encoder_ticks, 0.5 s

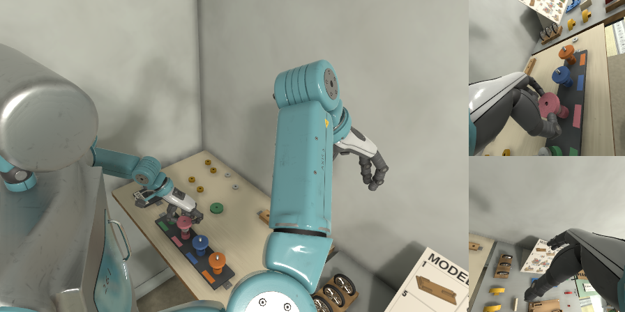R joints 102 6 -55 75 51 -108 53, 552 -30 1295, 0 0 -100, 100 0 0, 96, tips 15 -12 123, 21 106 124, 4 106 125. L joints -39 48 11 134 35 -49 10, 286 322 870, 0 0 -100, -96 29 0, 26, tips 17 -19 107, 17 -75 107, 6 -45 63. Torso joints 371. Base. Camera 261 -415 1670, 19 79 -59, 98 -22 3
3209,2113,1422,2898,2632,816,2653,96,15,-12,123,21,106,124,4,106,125,1605,2590,2174,3574,2447,1486,2167,26,17,-19,107,17,-75,107,6,-45,63,371,0,0,2048

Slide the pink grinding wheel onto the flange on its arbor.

3209,2113,1422,2898,2632,816,2653,96,15,-12,123,21,106,124,4,106,125,1614,2582,2153,3552,2436,1503,2158,11,16,-24,106,17,-70,106,6,-45,63,371,0,0,2048
